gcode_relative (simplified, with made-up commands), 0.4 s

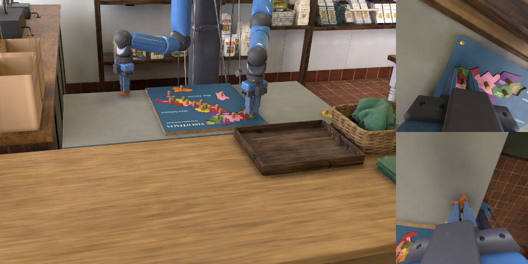R 185 -498 18, -1 0 -100, -96 -28 1, 12. L 589 -71 29, 0 0 -100, 18 -98 0, 25. Base. Camera 2025 -867 719, -84 33 -44, 35 94 4

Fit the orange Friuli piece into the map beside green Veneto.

T1 G91 G1 X29.9 Y18.4 Z30.1 A-0.2 B0.0 C-3.3 S0.0
T2 G91 G1 X3.7 Y23.9 Z14.7 A-0.1 B-0.2 C-3.1 S37.4
